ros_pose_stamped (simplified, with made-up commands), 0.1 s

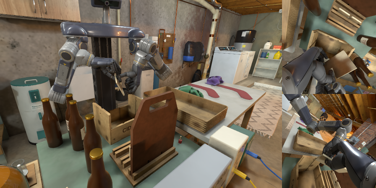R 383 -91 281, 17 46 -87, 31 81 49, 1, tips 15 37 124, 24 52 125, 6 53 125, -10 43 56, -22 42 51. L 430 -89 242, -27 -86 -44, -14 -41 90, 27, tips 16 -18 107, 16 -76 108, 6 -44 71, -10 -41 62, -22 -40 56. Base. Camera 1034 -359 463, -78 51 -36, 53 85 3
right_pose: {position: {x: 0.3830, y: -0.0911, z: 0.2806}, orientation: {x: 0.177, y: 0.951, z: 0.252, w: 0.042}}
right_gripper: {position: 0.0008}
right_thumb: {thumb_x: 0.0154, thumb_y: 0.0369, thumb_z: 0.1239}
right_index: {index_x: 0.0245, index_y: 0.0523, index_z: 0.1253}
right_middle: {middle_x: 0.0058, middle_y: 0.0530, middle_z: 0.1249}
right_ring: {ring_x: -0.0097, ring_y: 0.0430, ring_z: 0.0555}
right_little: {little_x: -0.0220, little_y: 0.0416, little_z: 0.0509}
left_pose: {position: {x: 0.4296, y: -0.0890, z: 0.2418}, orientation: {x: 0.837, y: -0.135, z: -0.078, w: 0.525}}
left_gripper: {position: 0.0273}
left_thumb: {thumb_x: 0.0165, thumb_y: -0.0177, thumb_z: 0.1067}
left_index: {index_x: 0.0161, index_y: -0.0759, index_z: 0.1078}
left_middle: {middle_x: 0.0060, middle_y: -0.0440, middle_z: 0.0706}
left_ring: {ring_x: -0.0100, ring_y: -0.0406, ring_z: 0.0618}
left_little: {little_x: -0.0216, little_y: -0.0399, little_z: 0.0558}
base: {forward: 0.0000, left: 0.0000, turn_left: 0.000}

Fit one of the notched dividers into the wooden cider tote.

right_pose: {position: {x: 0.3831, y: -0.0908, z: 0.2807}, orientation: {x: 0.177, y: 0.951, z: 0.252, w: 0.042}}
right_gripper: {position: 0.0000}
right_thumb: {thumb_x: 0.0173, thumb_y: 0.0548, thumb_z: 0.1165}
right_index: {index_x: 0.0217, index_y: 0.0428, index_z: 0.1214}
right_middle: {middle_x: 0.0053, middle_y: 0.0445, middle_z: 0.1206}
right_ring: {ring_x: -0.0098, ring_y: 0.0436, ring_z: 0.0553}
right_little: {little_x: -0.0217, little_y: 0.0416, little_z: 0.0508}
left_pose: {position: {x: 0.4331, y: -0.0779, z: 0.2472}, orientation: {x: 0.837, y: -0.135, z: -0.078, w: 0.525}}
left_gripper: {position: 0.0264}
left_thumb: {thumb_x: 0.0165, thumb_y: -0.0187, thumb_z: 0.1067}
left_index: {index_x: 0.0160, index_y: -0.0760, index_z: 0.1077}
left_middle: {middle_x: 0.0060, middle_y: -0.0432, middle_z: 0.0738}
left_ring: {ring_x: -0.0100, ring_y: -0.0406, ring_z: 0.0638}
left_little: {little_x: -0.0210, little_y: -0.0386, little_z: 0.0580}
base: {forward: -0.0001, left: 0.0000, turn_left: 0.000}
